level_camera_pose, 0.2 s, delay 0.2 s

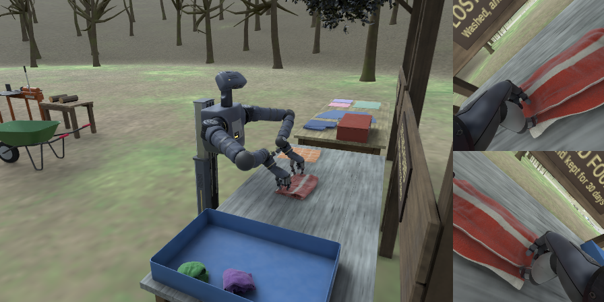R 308 779 1518, 9 99 -6, 86 -11 -50, 15, tips 15 25 124, 15 68 126, 6 44 75, -10 40 66, -21 39 60. L 431 779 1717, 9 99 -5, -85 11 51, 15, tips 15 -26 125, 16 -69 126, 6 -43 74, -10 -41 66, -21 -39 60. Base. Camera 1616, -1 34 94, 100 2 0
R577695630509599494586489450015t500500500i500500500m500500500r500500500l500500500 L608695679509599495415511551015t500500500i500500500m500500500r500500500l500500500 B500500500

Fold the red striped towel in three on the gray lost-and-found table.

R577698630509599494586489450015t500500501 L608698679509599495415510551015m500500499l501500499
